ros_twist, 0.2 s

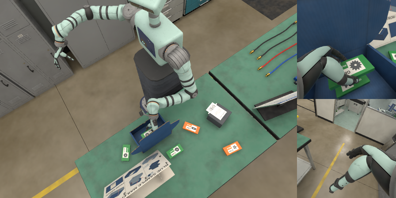R 571 -201 378, -8 43 -90, 99 -8 -13, 81, tips 13 -10 103, 18 89 104, 3 90 105. L 363 408 87, 57 1 -82, 1 -100 0, 32, tips 13 -9 105, 12 -69 105, 5 -38 52. Base. Camera 451 764 1320, -16 -42 -90, -83 55 -11

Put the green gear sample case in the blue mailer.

right_twist: {linear: {x: 0.000, y: 0.000, z: 0.000}, angular: {x: 0.00, y: 0.00, z: 0.00}}
right_gripper: {position: 0.081}
right_thumb: {thumb_x: 0.000, thumb_y: 0.000, thumb_z: 0.000}
right_index: {index_x: 0.000, index_y: 0.000, index_z: 0.000}
right_middle: {middle_x: 0.000, middle_y: 0.000, middle_z: 0.000}
left_twist: {linear: {x: 0.000, y: 0.000, z: -0.149}, angular: {x: 0.00, y: 0.00, z: 0.00}}
left_gripper: {position: 0.017}
left_thumb: {thumb_x: 0.000, thumb_y: 0.000, thumb_z: 0.000}
left_index: {index_x: 0.000, index_y: 0.000, index_z: 0.000}
left_middle: {middle_x: 0.000, middle_y: 0.000, middle_z: 0.000}
cmd_vel: {linear: {x: 0.000, y: 0.000}, angular: {z: 0.00}}
